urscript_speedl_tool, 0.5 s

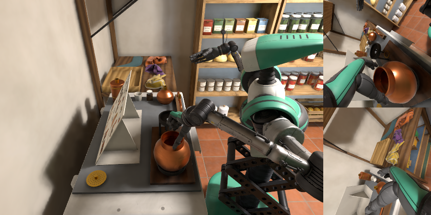R 218 427 1210, -80 11 -58, -50 40 77, 96, tips 15 -12 123, 21 106 124, 4 106 125, -13 107 122, -28 104 102. L 46 525 590, -43 90 -3, 2 -2 -100, 95, tips 14 8 124, 24 -102 125, 6 -102 126, -10 -43 55, -22 -41 51. Base. Camera 1564, 0 55 83, 100 0 0

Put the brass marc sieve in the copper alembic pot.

speedl(in_tool([0.000, 0.000, 0.000, 0.00, 0.00, 0.00]), a=5) # right
rq_move(0) # right
set_thumb([0.000, 0.000, 0.000]) # right
set_index([0.000, 0.000, 0.000]) # right
set_middle([0.000, 0.000, 0.000]) # right
set_ring([0.000, 0.000, 0.000]) # right
set_little([0.000, 0.000, 0.000]) # right
speedl(in_tool([-0.007, 0.000, -0.029, 0.00, 0.00, 0.00]), a=5) # left
rq_move(0) # left
set_thumb([0.002, 0.003, -0.001]) # left
set_index([0.000, -0.003, -0.001]) # left
set_middle([0.001, -0.003, 0.000]) # left
set_ring([0.000, 0.006, 0.017]) # left
set_little([0.000, 0.002, 0.008]) # left
set_base([0.000, 0.000, 0.000])
